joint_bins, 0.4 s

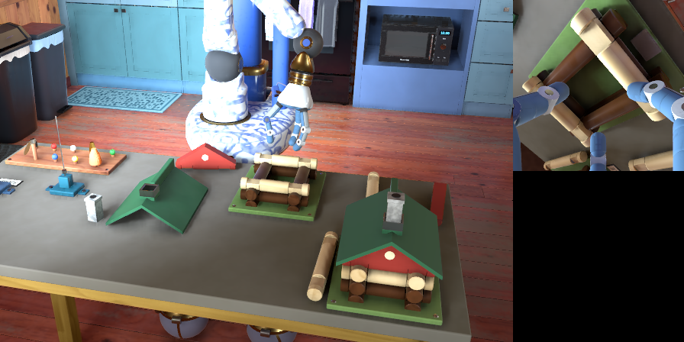R joints 5 20 65 125 -45 55 -18, 343 238 123, 27 -15 -95, -24 95 -22, 66, tips 0 -41 146, 35 20 147, -36 20 146. Torso joints 477. Base. Camera 1694 444 710, -88 -19 -44, -21 98 0

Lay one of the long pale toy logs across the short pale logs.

154 123 142 129 141 114 119 120 128 128 128 128 128 128 128 128 128 128 128 128 128
